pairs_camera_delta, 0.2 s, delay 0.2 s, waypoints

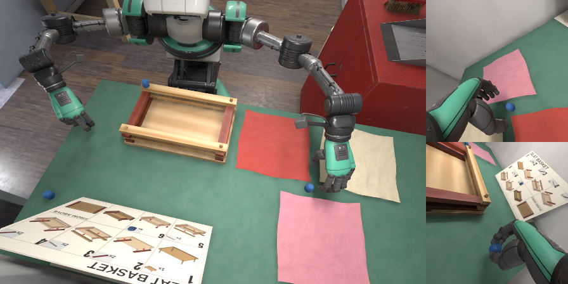R -431 -70 768, -1 47 88, 56 73 -39, 15, tips 15 31 124, 23 58 125, 5 63 125, -10 42 56, -22 42 51. L 309 96 651, -1 48 88, -16 -87 47, 60, tips 15 -9 124, 21 -84 126, 4 -84 125, -13 -85 122, -28 -87 109. Base. Camera 1511, 1 -48 -88

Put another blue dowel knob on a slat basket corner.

R: position x=+17 y=-17 z=-25 rotation rx=+0.4 ry=+0.5 rz=+0.6 grip=-14 thumb thumb_x=+3 thumb_y=+27 thumb_z=-11 index index_x=-3 index_y=-14 index_z=-6 middle middle_x=+0 middle_y=-12 middle_z=-6 ring ring_x=+0 ring_y=+0 ring_z=+0 little little_x=+0 little_y=+0 little_z=+0 | L: position x=+0 y=-1 z=+0 thumb thumb_x=+0 thumb_y=+0 thumb_z=+0 index index_x=+0 index_y=+1 index_z=+0 middle middle_x=+0 middle_y=+0 middle_z=+0 ring ring_x=+0 ring_y=+0 ring_z=+0 little little_x=+0 little_y=+0 little_z=+0
